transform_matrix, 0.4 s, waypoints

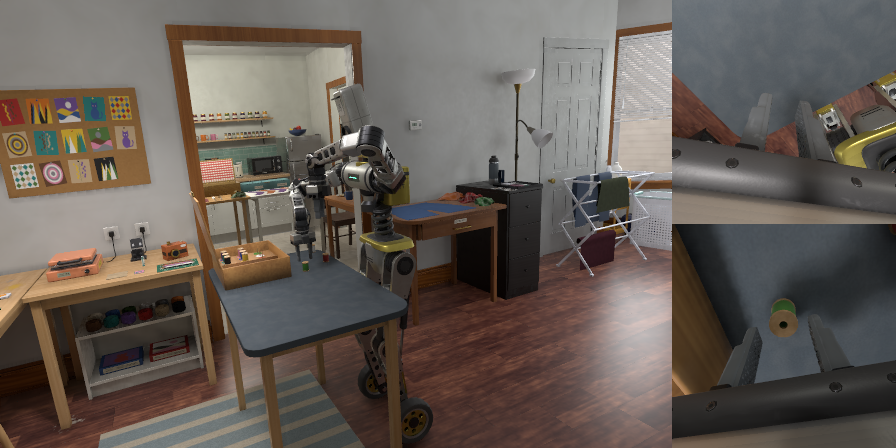R 315 -167 865, 0 0 -100, -100 -8 0, 48. L 326 145 1121, 0 0 -100, -68 -73 0, 26. Base. Camera 817 1611 1416, -35 -91 -21, -93 37 -7
right matrix: 0.077 -0.997 -0.004 0.315 -0.997 -0.077 0.000 -0.167 -0.001 0.004 -1.000 0.865; gripper: 0.048
left matrix: 0.735 -0.678 0.003 0.326 -0.678 -0.735 -0.004 0.145 0.005 0.001 -1.000 1.121; gripper: 0.026
base: 0.000 0.000 0.000

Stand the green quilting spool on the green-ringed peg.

right matrix: 0.076 -0.997 -0.003 0.314 -0.997 -0.076 -0.001 -0.166 0.000 0.003 -1.000 0.837
